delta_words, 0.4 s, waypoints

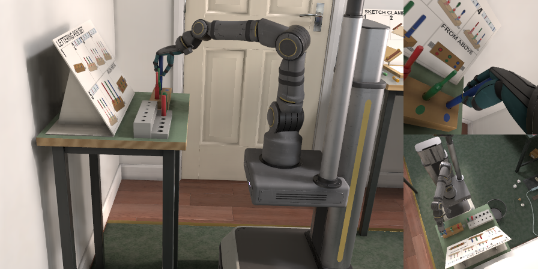R -130 378 1543, -22 97 8, -92 -24 32, 7, tips 11 30 104, 19 50 106, 3 49 106. Base. Camera 472, 1 37 93, 100 -4 0

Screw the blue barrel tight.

R left 4 down 4 away 2 ccw 60 close 7t503511496i498492497m500496497 B500500500
